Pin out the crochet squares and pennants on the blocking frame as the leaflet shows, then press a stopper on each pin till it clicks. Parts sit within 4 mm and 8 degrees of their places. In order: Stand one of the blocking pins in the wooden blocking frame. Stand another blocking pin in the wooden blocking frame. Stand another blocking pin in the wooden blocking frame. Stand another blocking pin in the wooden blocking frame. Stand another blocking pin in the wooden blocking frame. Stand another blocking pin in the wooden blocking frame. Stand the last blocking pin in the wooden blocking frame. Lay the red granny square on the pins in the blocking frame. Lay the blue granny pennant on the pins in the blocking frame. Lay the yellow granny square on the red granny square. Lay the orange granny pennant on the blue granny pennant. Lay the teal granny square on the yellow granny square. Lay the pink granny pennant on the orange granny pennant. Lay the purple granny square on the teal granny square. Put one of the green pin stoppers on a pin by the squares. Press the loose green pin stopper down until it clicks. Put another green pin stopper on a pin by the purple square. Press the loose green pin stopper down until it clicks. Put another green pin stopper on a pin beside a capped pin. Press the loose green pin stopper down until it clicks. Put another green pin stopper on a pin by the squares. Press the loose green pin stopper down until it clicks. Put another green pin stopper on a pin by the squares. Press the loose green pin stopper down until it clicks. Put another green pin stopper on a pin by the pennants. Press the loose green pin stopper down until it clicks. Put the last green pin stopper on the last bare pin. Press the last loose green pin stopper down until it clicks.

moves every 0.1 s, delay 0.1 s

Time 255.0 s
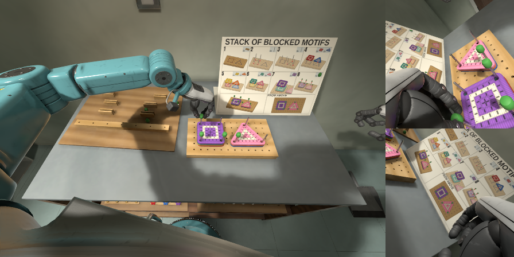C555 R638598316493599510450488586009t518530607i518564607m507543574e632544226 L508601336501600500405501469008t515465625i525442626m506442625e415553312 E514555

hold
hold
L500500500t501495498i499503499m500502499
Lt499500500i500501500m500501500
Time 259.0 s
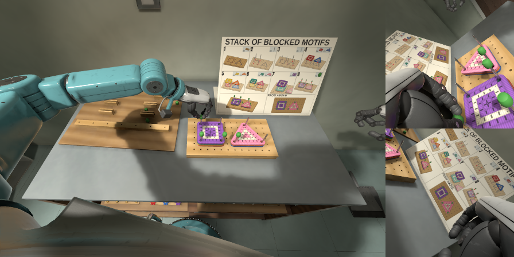C555 R638598316493599510450488586009t518530607i518564607m507543574e632544226 L507601336512599505406513469004t515461623i524443625m506441625e409556308 E514555

Lt500499500i500501500m500501500
Lt500501500i500499500m500499500
Lt500502500i500498500m500499500
Lt500503500i500498500m500498500
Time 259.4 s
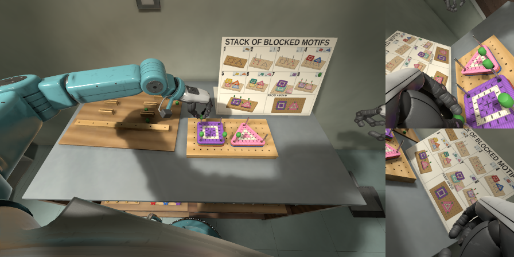C555 R638597316493599510450488586009t518530607i518564607m507543574e632544226 L508601336512599505406513469006t515462623i524442625m506440625e409556308 E514555

Lt500503500i500497500m500497500
Lt500504500i500496500m500495500
Li500496500
Lt500503500m500499500
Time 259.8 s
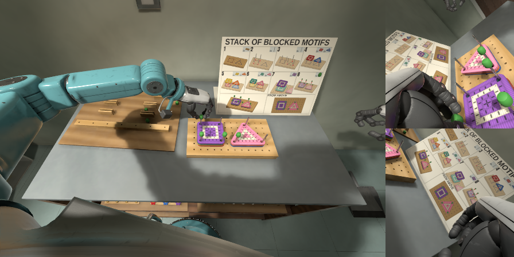C555 R638598316493599510450488586009t518530607i518564607m507543574e632544226 L508602336512599505406513469013t515466623i524439625m506436625e409556308 E514555

Lt500503501i500498500
Lt500503501
hold
Lt501502500
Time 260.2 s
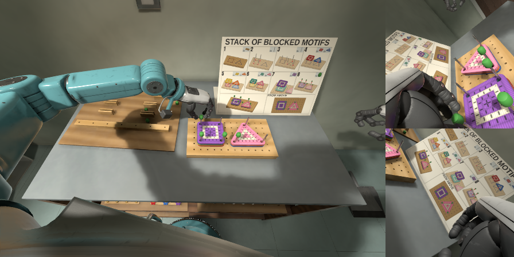C555 R638598316493599510450488586009t518530607i518564607m507543574e632544226 L508602336512599505406513469018t515469624i524436625m506436625e409556308 E514555

hold
Lt500501500
L500498500t500503500i500497500m500497500
L500490500e499492502
L498482500m500498500
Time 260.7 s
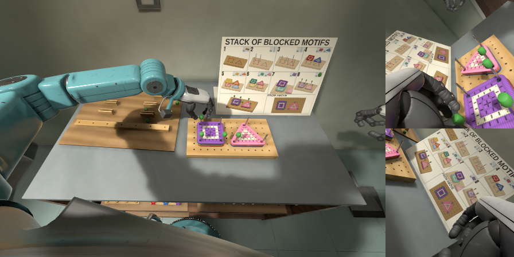C555 R638598316493599510450488586009t518530607i518564607m507543574e632544226 L508601336512599505406513469023t515472624i524434625m506434625e409556308 E514555

L491477502500503501500
L481478504500506501500
L466488508500510502500
L454501510499514503500
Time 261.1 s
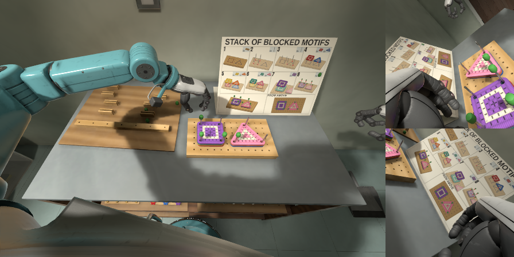C555 R638598316493599510450488586009t518530607i518564607m507543574e632544226 L502592337512599505404512475025t515473624i524433625m506433625e406551308 E514555

L448507511499516504500
L447508511500516504500
L447508511500516504500
L447508511499516504500
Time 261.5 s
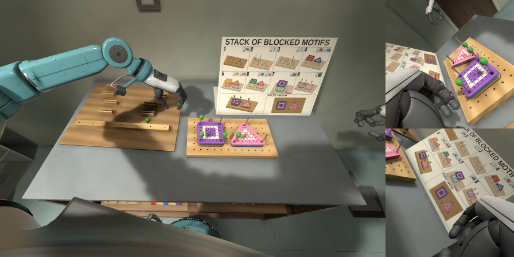C555 R638598316493599510450488586009t518530607i518564607m507543574e632544226 L480595342507600502400507497025t515473624i524433625m506433625e396549302 E514555

L448509512499516504500
L450513511500516504500e495498497
L458522509500514504500
L469531507500510503500
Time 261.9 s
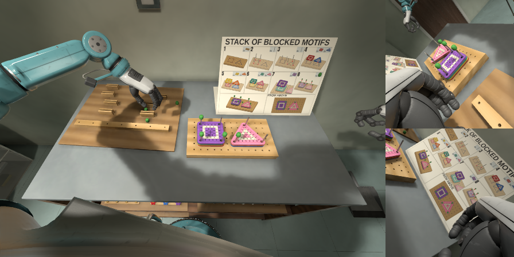C555 R638597316493599510450488586009t518530607i518564607m507543574e632543226 L458599347503600501402502520025t515473624i524433625m506433625e391548298 E514555

L483532504
L493524501500502501500
L499513500
hold
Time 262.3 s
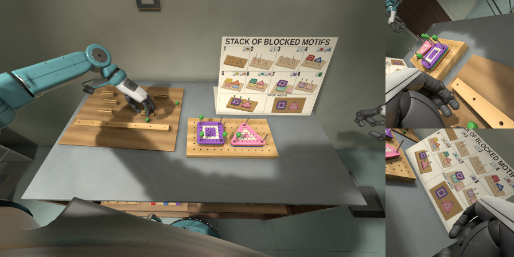C555 R638597316493599510450488586009t518530607i518564607m507543574e632543226 L452611348501600500404501527025t515473624i524433625m506433625e392552298 E514555

hold
L500500500
L500501500
L500506500
L500513500500500501500
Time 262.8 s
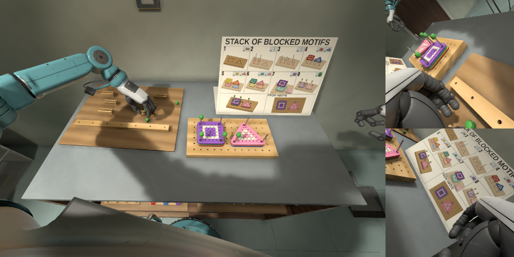C555 R638597316493599510450488586009t518530607i518564607m507543574e632543226 L452611348501600500404501527025t515473624i524433625m506433625e393552298 E514555

L500517500
L501518500
L501516500
L500513500
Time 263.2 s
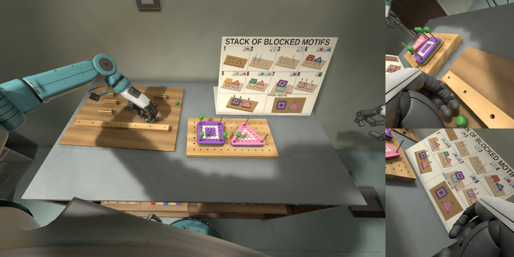C555 R638597316493599510450488586009t518530607i518564607m507543574e632543226 L452618348500600500404500527025t515473624i524433625m506433625e394555299 E514555

L499507500
L500502500
hold
Lt500495500i500504500m500505500
hold
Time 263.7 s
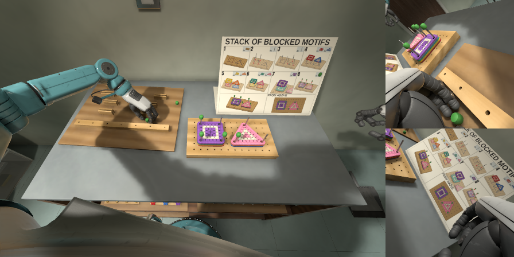C555 R638597316493599510450488586009t518530607i518564607m507543574e632543226 L452621348500600500404500527025t515473624i524433625m506433625e395556299 E514555

Lt500495500i500504500m500505500
Lt500496500i500504500m500505500
Lt500496500i500504500m500505500
Lt500496500i500505500m500505500
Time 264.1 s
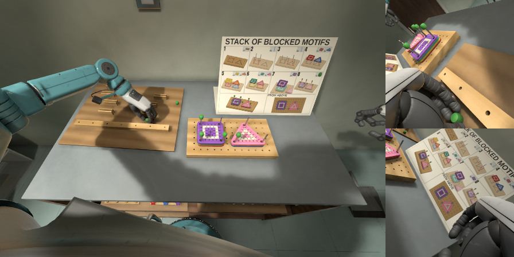C555 R638597316493599510450488586009t518530607i518564607m507543574e632543226 L452621348500600500404500527013t515467624i524439625m506440625e395556299 E514555

Lt500501500i500505500m500506500
Lt500499500i499500500m500501500
Lt500494498i499501499m500502498
Lt501489497i499501499m500502498
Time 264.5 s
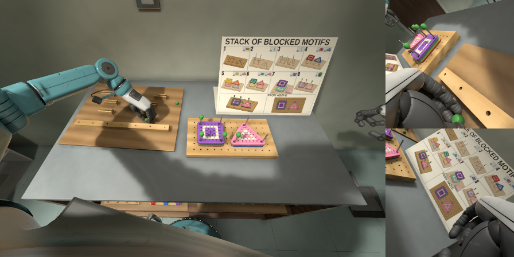C555 R638597316493599510450488586009t518530607i518564607m507543574e632543226 L452621348500600500404500527011t515468625i524441625m507443626e395556299 E514555

Lt501491497i499503499
Lm499504498
Lt500493498i499504499
hold
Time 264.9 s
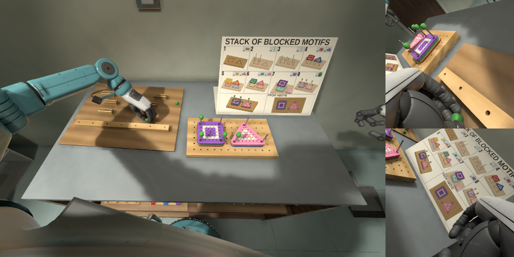C555 R638597316493599510450488586009t518530607i518564607m507543574e632543226 L452621348500600500404500527009t516465624i524440625m506443625e395556299 E514555

hold
L500490500
L501479500
L505468499500499500500e494484500
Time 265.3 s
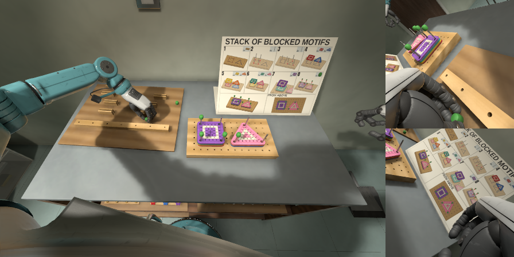C555 R638597316493599510450488586009t518530607i518564607m507543574e632543226 L452618348500600500404500527008t515465624i523441625m506443625e394556299 E514555

L512463498500497500500
L527468496500493500500
L542479493499490500500
L550486492499489500500
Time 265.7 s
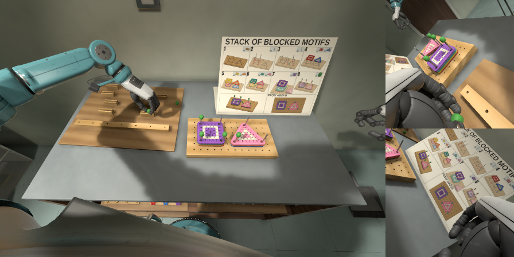C555 R638597316493599510450488586009t518530607i518564607m507543574e632543226 L460605347499600500402499520008t515465624i523441625m506443625e393550299 E514555

L552487493500489499500
L552487492500488499500e518496514
L552488492500488500500
L552487492500488500500
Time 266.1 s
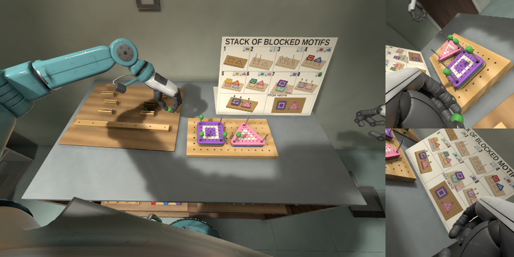C555 R638597316493599510450488586009t518530607i518564607m507543574e632544226 L482600343499600500400499503008t515465624i523441625m506443625e399550304 E514555

L552487492500488499500
L551487492500488499500
L551488492500489499500
L551487493501489499500e537492515
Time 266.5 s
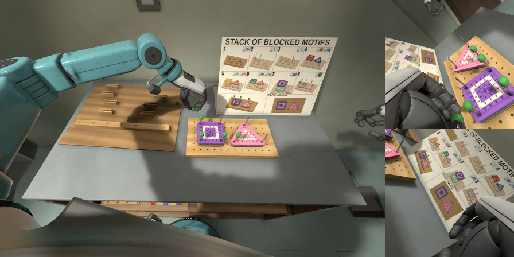C555 R638597316493599510450488586009t518530607i518564607m507543574e632543226 L504594340500600499401500486008t515465624i523441625m506443625e412549312 E514555

L550489493501488500500
L543496493500490500500
L533505494500492499500
L519512497500495499500
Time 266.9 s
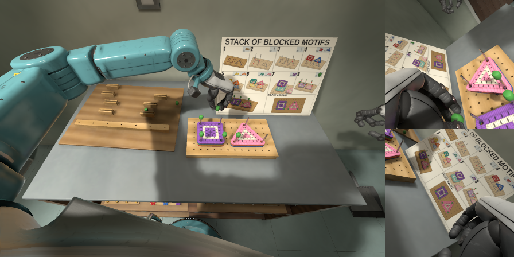C555 R638598316493599510450488586009t518530607i518564607m507543574e632543226 L523591337500600500404499471008t515465624i523441625m506443625e428546317 E514555

L508515499
L502511499
hold
hold
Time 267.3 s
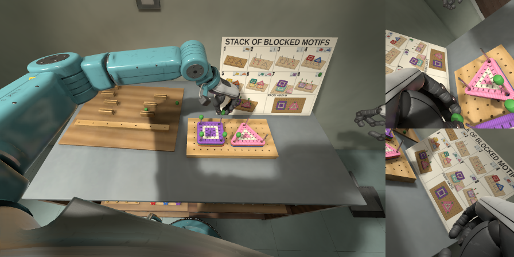C555 R638597316493599510450488586009t518530607i518564607m507543574e632543226 L527596336500600500405500469008t515465624i523441625m506443625e433549317 E514555

hold
L500506501
L500511501
L500512500
